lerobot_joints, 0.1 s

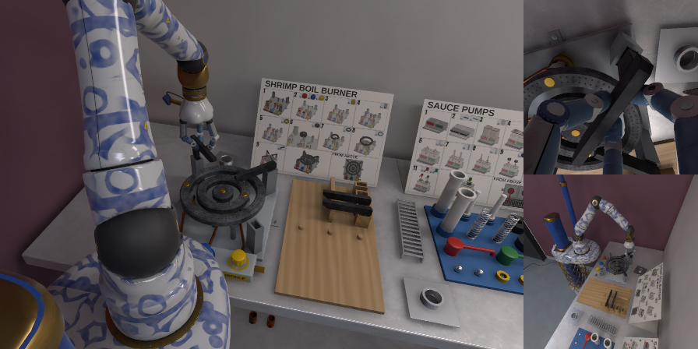R joints -34 33 -31 102 22 50 37, 524 83 170, 3 0 -100, 71 -70 2, 21, tips 0 -7 146, 19 15 147, -20 15 147. Torso joints 572. Base. Camera -219 -205 701, 77 11 -62, 18 -98 6
{"j1.pos": -34.0, "j2.pos": 33.1, "j3.pos": -31.4, "j4.pos": 101.6, "j5.pos": 22.0, "j6.pos": 49.8, "j7.pos": 37.2, "grip.pos": 15, "thumb_x.pos": 0.0, "thumb_y.pos": -7.1, "thumb_z.pos": 146.3, "index_x.pos": 19.3, "index_y.pos": 14.7, "index_z.pos": 147.1, "middle_x.pos": -19.7, "middle_y.pos": 14.8, "middle_z.pos": 146.6, "t1.pos": 571.7, "forward.pos": 0.0, "left.pos": 0.0, "turn_left.pos": 0.0}

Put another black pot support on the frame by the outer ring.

{"j1.pos": -34.2, "j2.pos": 33.2, "j3.pos": -31.4, "j4.pos": 102.4, "j5.pos": 22.1, "j6.pos": 48.7, "j7.pos": 37.3, "grip.pos": 4, "thumb_x.pos": 0.0, "thumb_y.pos": 13.8, "thumb_z.pos": 133.3, "index_x.pos": 15.5, "index_y.pos": -3.4, "index_z.pos": 141.6, "middle_x.pos": -19.7, "middle_y.pos": -1.1, "middle_z.pos": 142.7, "t1.pos": 571.8, "forward.pos": 0.1, "left.pos": 0.0, "turn_left.pos": 0.0}
